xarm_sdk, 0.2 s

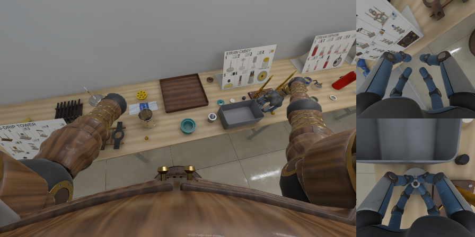R 637 -651 27, -7 33 -94, 83 -51 -24, 19, tips 0 -20 177, 20 0 177, 0 19 177, -19 0 177. L 206 609 213, 37 31 -87, 33 -93 -19, 38, tips 0 29 179, 29 0 179, 0 -29 179, -29 0 179. Base. Camera 101 -2 950, 45 -1 -89, -2 -100 0
right.set_servo_cartesian([636.7, -650.6, 26.8, -166.0, -13.6, 54.8])
right.set_gripper_position(84)
right.move_thumb(0.0, -19.5, 177.1)
right.move_index(19.6, -0.1, 177.0)
right.move_middle(0.1, 19.3, 177.1)
right.move_ring(-19.2, -0.3, 176.9)
left.set_servo_cartesian([206.0, 609.3, 212.9, -167.5, -26.4, 13.8])
left.set_gripper_position(165)
left.move_thumb(0.0, 28.9, 179.0)
left.move_index(28.8, 0.0, 178.8)
left.move_middle(-0.1, -28.6, 178.8)
left.move_ring(-28.8, 0.0, 178.8)
base.move(0.0, 0.0, 0.0)

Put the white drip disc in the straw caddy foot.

right.set_servo_cartesian([633.7, -661.0, 26.9, -168.7, -11.2, 55.5])
right.set_gripper_position(16)
right.move_thumb(0.0, -17.5, 176.1)
right.move_index(14.9, -0.1, 175.0)
right.move_middle(0.2, 14.7, 175.0)
right.move_ring(-14.5, 0.4, 174.8)
left.set_servo_cartesian([205.0, 608.5, 213.7, -167.5, -26.5, 13.8])
left.move_thumb(0.0, 28.6, 179.3)
left.move_index(28.8, 0.0, 179.2)
left.move_middle(-0.1, -28.6, 179.2)
left.move_ring(-28.7, 0.0, 179.3)
